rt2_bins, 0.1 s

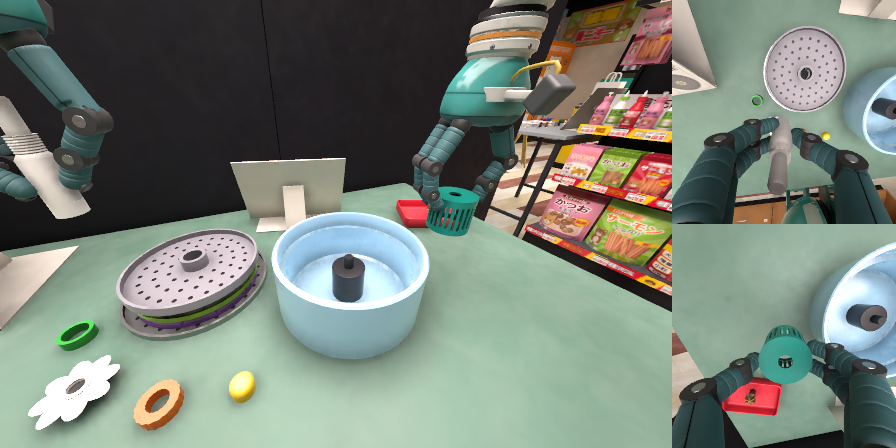R 439 -226 134, 1 1 -100, 1 100 1, 48, tips 0 -33 145, 12 33 147, -12 32 147. L 415 180 193, 1 0 -100, 1 -100 0, 11, tips 0 14 144, 12 -13 146, -12 -14 146. Base. Head -11 30. Camera 195 -17 250, 85 -16 -50, -19 -98 0

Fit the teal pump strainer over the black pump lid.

0 125 144 134 128 128 128 188 128 128 128 128 128 128 128 128 128 128 128 128 128 128 128 255 128 128 128 128 128 128 128 128 128 128 128 128 128 128
